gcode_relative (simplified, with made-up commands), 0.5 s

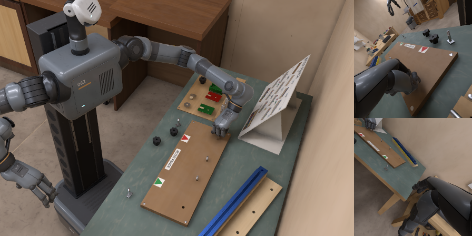R 335 -422 182, 0 0 -100, 91 42 0, 96, tips 17 -13 122, 29 106 123, 6 107 125, -18 107 121. L 516 332 9, 2 -2 -100, 1 100 -2, 0, tips 38 -63 102, 25 -43 65, 6 -40 64, -13 -37 59. Camera 1068 -647 1179, -45 55 -70, 74 67 6

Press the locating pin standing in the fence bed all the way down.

T1 G91 G1 X0.4 Y0.3 Z0.0
T2 G91 G1 X0.5 Y-3.1 Z27.8
T2 M100 (index) 0.0 0.2 -1.1
T2 M100 (middle) 0.0 -1.0 0.6
